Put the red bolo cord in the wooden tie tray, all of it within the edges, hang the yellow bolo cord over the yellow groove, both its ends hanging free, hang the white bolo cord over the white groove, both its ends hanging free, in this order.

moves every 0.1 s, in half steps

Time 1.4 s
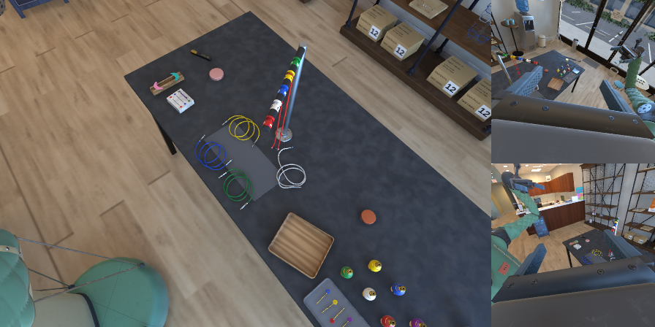C564 R461597238486507599598490515110e444695114 L398572338589529465464498407110e309633447

R496498501 L496498501
L496498501500500500460
L500500502500500500460
L507506505500500502460
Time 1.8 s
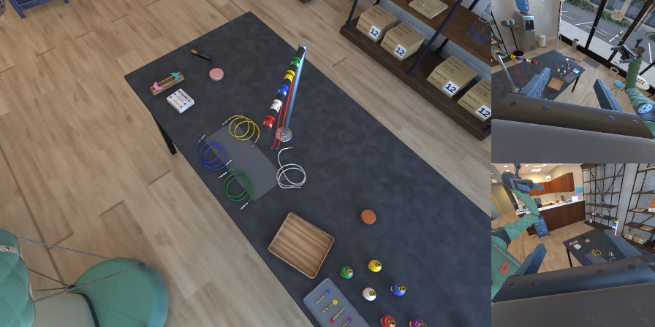C564 R461597238486507599598490515110e444695114 L398573338589529465464498407074e309633447

L519516513501498504460
L534526520501498506462
L552538529503496508500
L567550537504496509500
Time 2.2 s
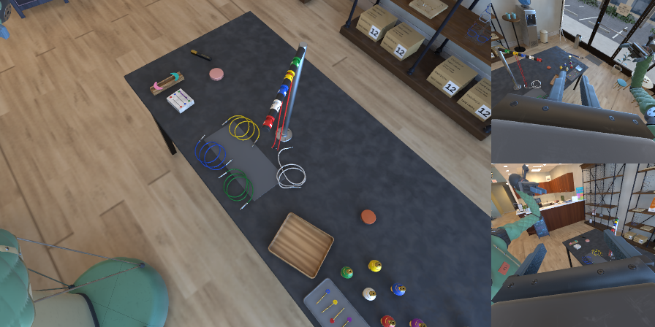C564 R461597238486507599598490515110e444695114 L407579343588534467466497406028e311636447

L576556541504496511500
L581562544502496512500
L579560543504494511500
L579560545504494513500
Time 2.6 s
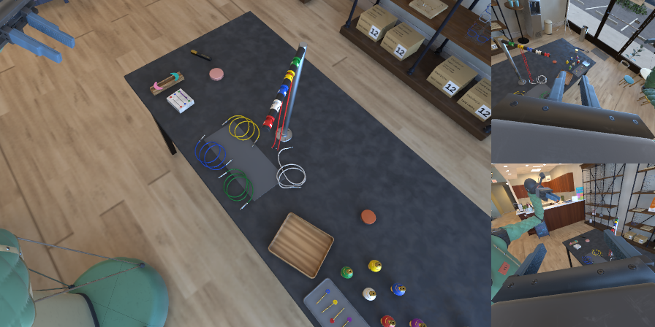C564 R461597238486507599598490515110e444695114 L425592352586543471469497405028e316644447

L581560544504494513500
L583560544504494511500e535528494
L583562544504494511500e533526494
L581560544504494513500
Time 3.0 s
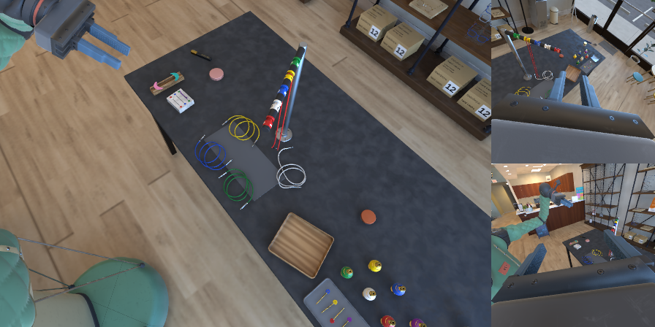C564 R461597238486507599598490515110e444695114 L443606361582551475473496404028e323649446

L579558545504494513500
L579560547504494511500
L581560544504494511500
L581560546504494513500
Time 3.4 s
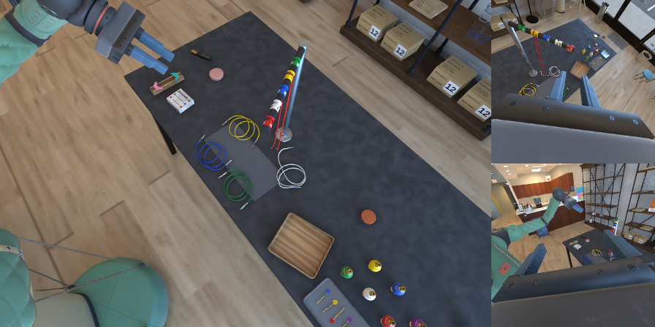C564 R461597238486507599598490515110e444695114 L460619370578560479476497403028e331654444

L581558544504494513500
L581560546504494511500
L583558544504496511500
L581558544504496511500
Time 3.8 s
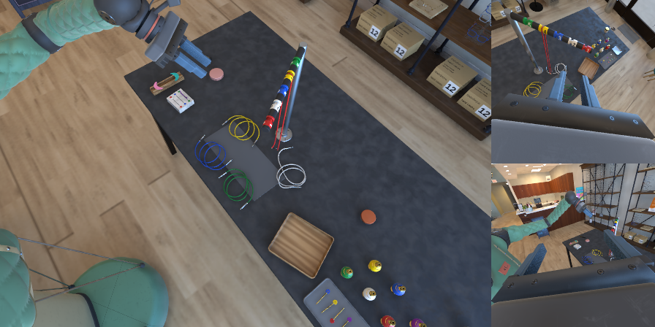C564 R461597238486507599598490515110e444695114 L476630378573566483479497402028e341657441

L581558544504494511500
L581558546504494511500
L581558546504494513500
L579556545504494511500
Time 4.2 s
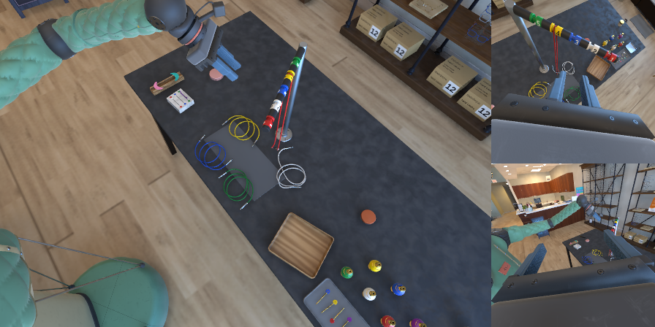C564 R461597238486507599598490515110e444695114 L496645388566574487483498401028e352659437

L581556543504494511500
L579554543504494511500
L568546539504496509500
L557540533503496508500
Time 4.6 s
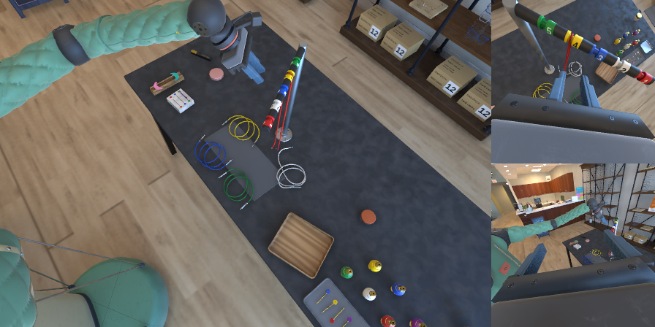C564 R461597238486507599598490515110e444695114 L512657396560580491486499401028e364660431

L539526524503496506500
L523512516
L510504508
R494496501
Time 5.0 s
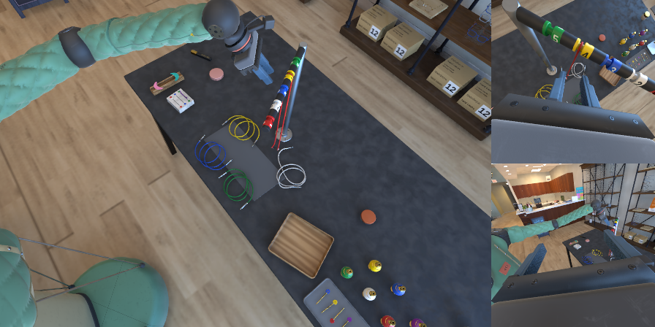C564 R461597238486507599598490515110e444695114 L517660399558581493488500401028e369660429

hold
L496496503500500500500
hold
L498496500
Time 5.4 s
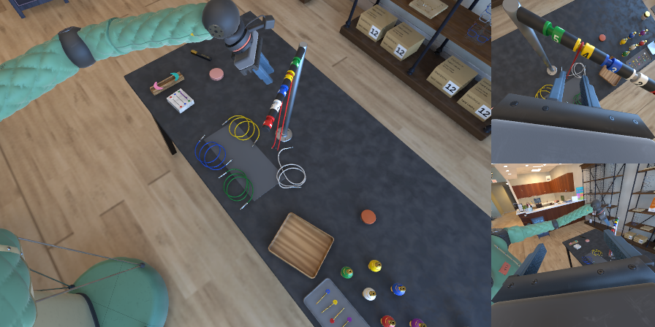C564 R461597238486507599598490515110e444695114 L517660399558581493487500401028e369660429

hold
hold
hold
hold
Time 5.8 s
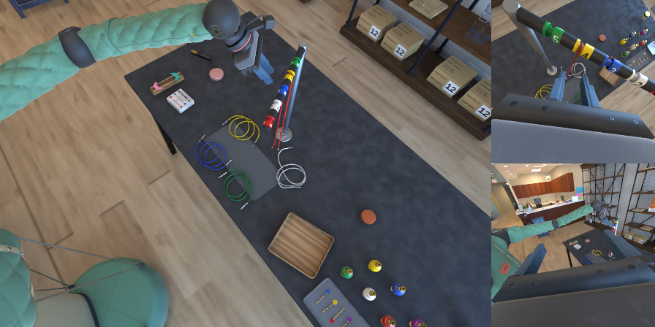C564 R461597238486507599598490515110e444695114 L517660399558581493488500401028e369660429

hold
hold
hold
hold
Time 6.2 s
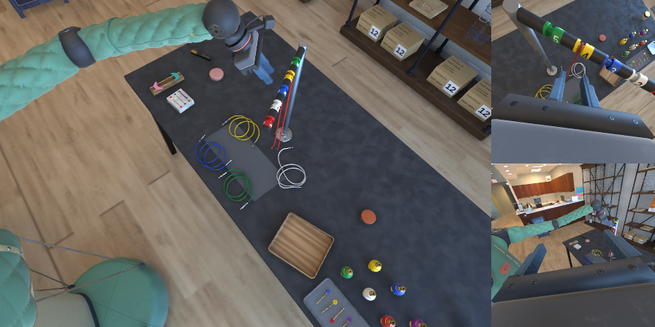C564 R461597238486507599598490515110e444695114 L517660399558581493488500401028e369660429

hold
L502504500
L510512500
L522524500500500502500
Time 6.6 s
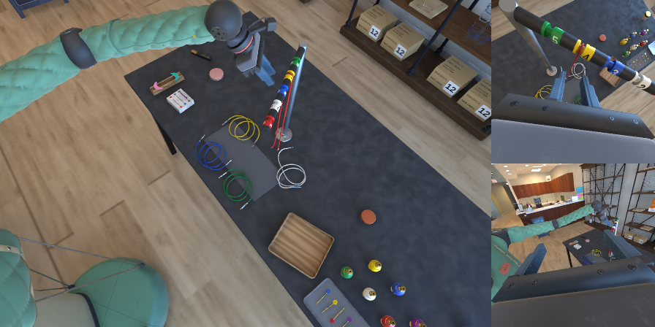C564 R461597238486507599598490515110e444695114 L519662399558581493488500401028e370660428

L531530501
L536526496
L534516498500498500472
L526506497
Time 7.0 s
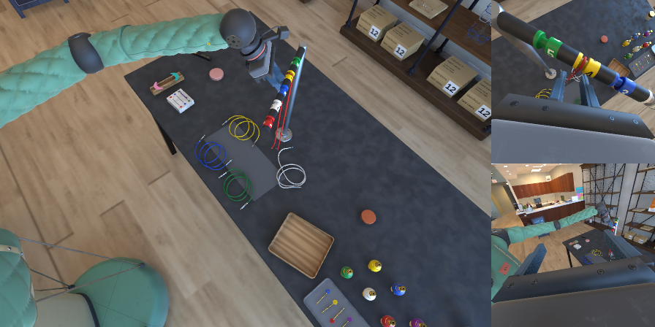C564 R461597238486507599598490515110e444695114 L527667399557582493488500401015e375661425

L514500498
hold
L498496500
hold
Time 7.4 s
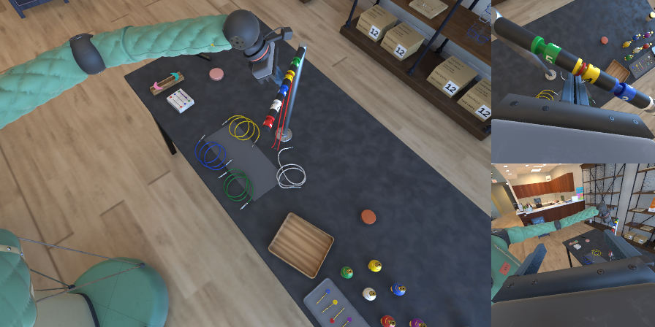C564 R461597238486507599598490515110e444694114 L528668399557582493488500401002e377661424

hold
hold
hold
hold
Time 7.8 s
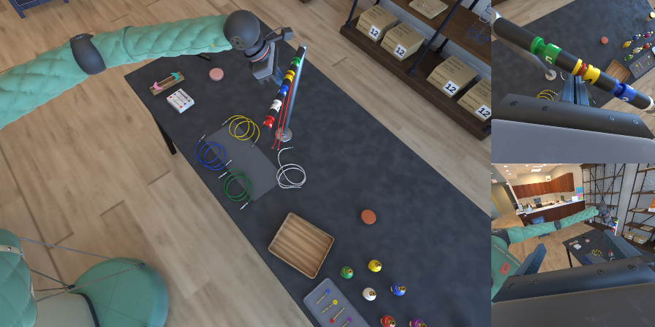C564 R461597238486507599598490515110e444695114 L528668398557582493488500401002e377661423

L494494501
L492492501
hold
hold
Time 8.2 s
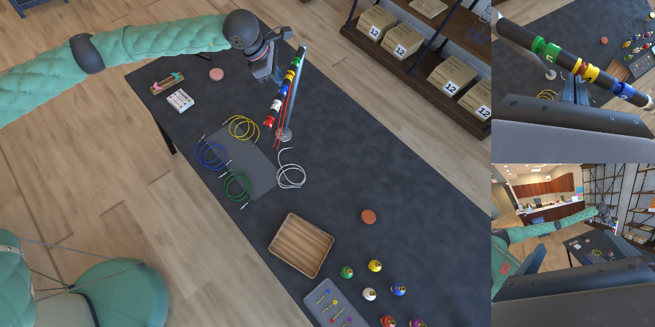C564 R461597238486507599598490515110e444694114 L528667398557582493488500401002e377661424

hold
hold
L485488505500502498500
L475474508
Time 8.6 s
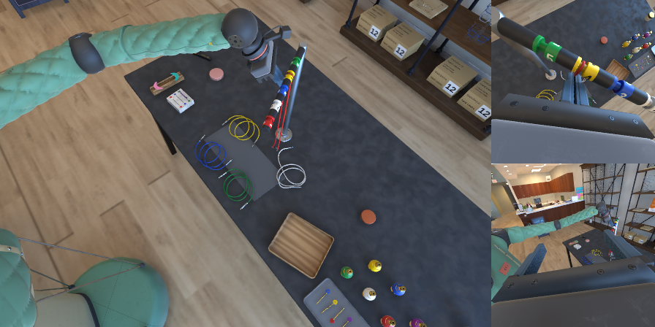C564 R461597238486507599598490515110e444695114 L526666399558581493488500401002e376661424

L470446512
L477422508
L496414499500502500500
L514428489
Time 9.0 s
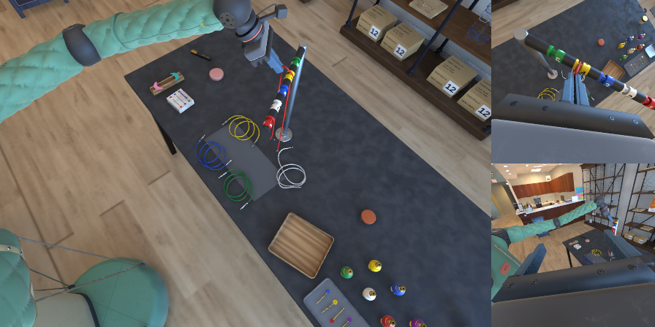C564 R460597238486507599598490515110e444695114 L524652400558581492487500401002e376655426

L521448480
L513470479
L498488476
L485494472
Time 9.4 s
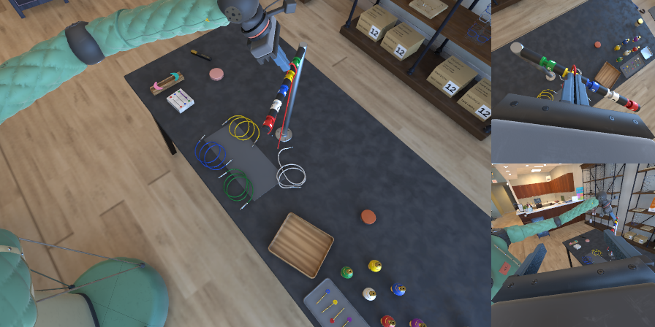C564 R461597238486507599598490515110e444694114 L527647395557581492487500401002e380651424

L478496465
L476496456
L476496447
L473498438
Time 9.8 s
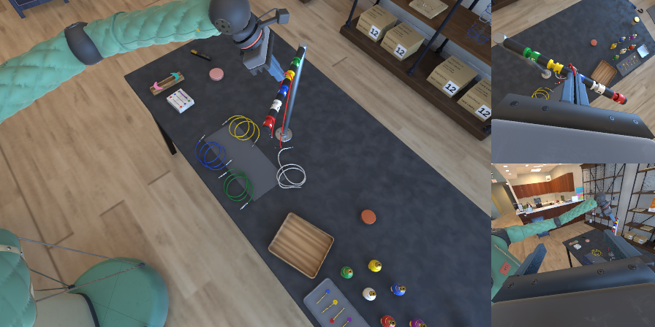C564 R461597238486507599598490515110e444695114 L523646387558581492487500401002e379652424

L470498432
L464498423
L461496418
L458496412
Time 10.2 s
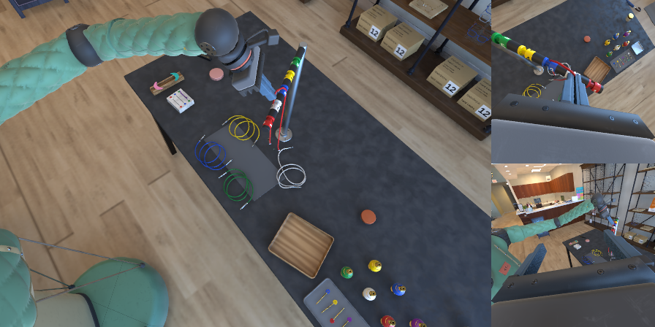C564 R461597238486507599598490515110e444694114 L516647371558581493487500401002e379653424

L457496408
L457498408
L460498412
L464496413
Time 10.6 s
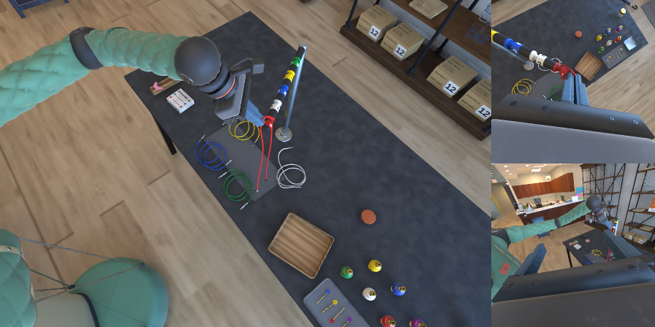C564 R461597238486507599598490515110e444694114 L508647352558581492487500401002e382654422

L471496418
L480496422
L491498428500498500500
L504496430
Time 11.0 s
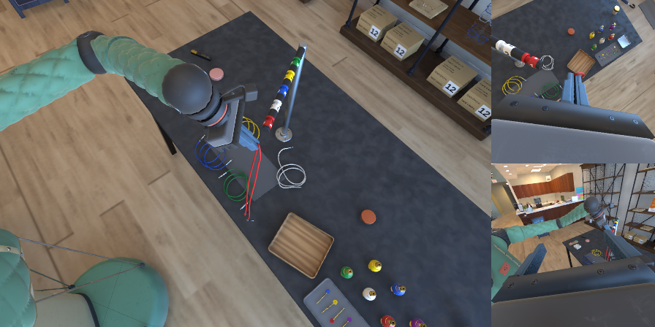C564 R461597238486507599598490515110e444694114 L505647335558581493487500401002e388654417

L517496436
L526496439500498498500
L537498445
L548498449500496500500
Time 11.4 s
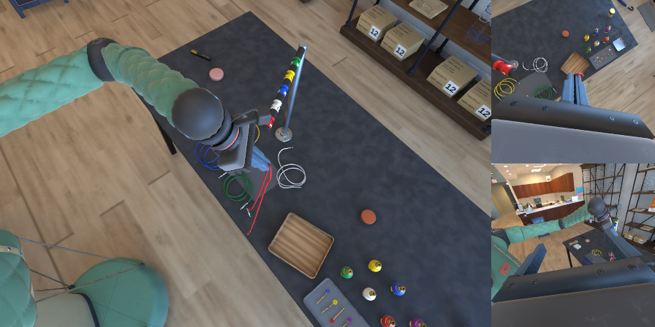C564 R461597238486507599598490515110e445694114 L512647321558581494489500401002e398652409

L561496453500496500500
L570494457500496498500
L578494460500496498500
L580496461500496498500
